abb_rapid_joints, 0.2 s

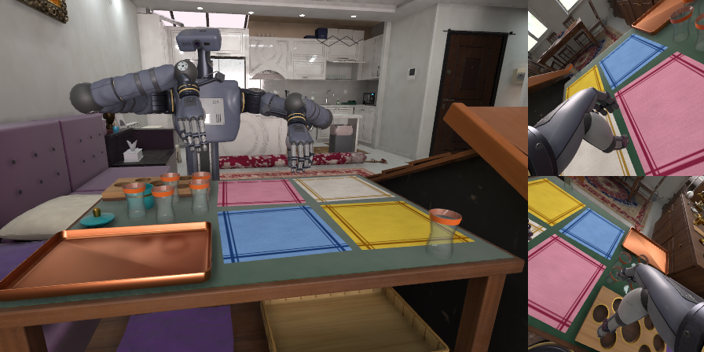R joints 91 40 -74 115 69 -95 87, 511 -109 158, -11 17 -98, 97 -21 -15, 96, tips 15 -12 123, 21 106 124, 4 106 125, -13 107 122, -28 104 102. L joints 71 45 -66 104 58 -73 42, 591 158 76, -1 -6 -100, -97 25 0, 55, tips 15 -12 124, 21 -82 125, 4 -82 125, -12 -82 122, -27 -84 109. Torso joints 529. Base. Camera 1399 -272 286, -89 37 -26, 38 93 0
T_ROB_R: MoveAbsJ [90.8,39.9,-74.5,114.8,68.8,-94.9,86.8], vmax, fine, tool0;
T_ROB_R: g_MoveTo 96.0;
T_ROB_R: Set_thumb [14.9,-12.0,123.1];
T_ROB_R: Set_index [21.1,105.7,124.2];
T_ROB_R: Set_middle [4.0,106.3,125.3];
T_ROB_R: Set_ring [-12.5,106.7,121.6];
T_ROB_R: Set_little [-28.2,104.4,102.2];
T_ROB_L: MoveAbsJ [71.0,45.2,-65.7,104.0,57.8,-72.6,42.0], vmax, fine, tool0;
T_ROB_L: g_MoveTo 54.7;
T_ROB_L: Set_thumb [15.1,-12.1,124.1];
T_ROB_L: Set_index [20.9,-81.9,125.2];
T_ROB_L: Set_middle [4.2,-81.8,125.0];
T_ROB_L: Set_ring [-12.2,-82.4,121.6];
T_ROB_L: Set_little [-27.5,-84.3,108.9];
Set_torso [529.4];
Set_base [0.0,0.0,0.0];

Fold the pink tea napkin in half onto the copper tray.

T_ROB_R: MoveAbsJ [93.5,34.2,-77.3,113.8,65.6,-98.1,90.4], vmax, fine, tool0;
T_ROB_L: MoveAbsJ [70.9,45.2,-65.7,104.0,57.7,-72.5,42.0], vmax, fine, tool0;
T_ROB_L: g_MoveTo 55.1;
T_ROB_L: Set_thumb [15.3,-11.7,124.1];
T_ROB_L: Set_index [20.8,-82.2,125.2];
T_ROB_L: Set_middle [4.3,-81.9,125.0];
T_ROB_L: Set_ring [-12.3,-82.8,121.6];
T_ROB_L: Set_little [-27.6,-84.8,108.8];
